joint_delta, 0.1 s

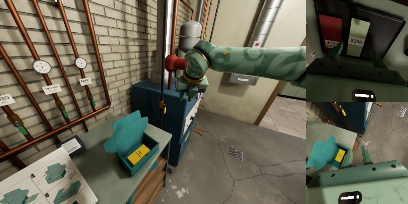R joints 123 24 -102 87 -117 93 35, 572 -104 1266, 48 0 -88, 1 -100 1, 28. L joints 110 94 -133 65 -101 77 8, 260 716 947, 0 1 -100, 86 -50 -1, 82. Torso joints 411. Base. Head 5 28. Camera 133 8 1476, 88 8 -47, 9 -100 0

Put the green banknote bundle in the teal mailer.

R500500500499500500500500 L431437419453674371500500 B500500500
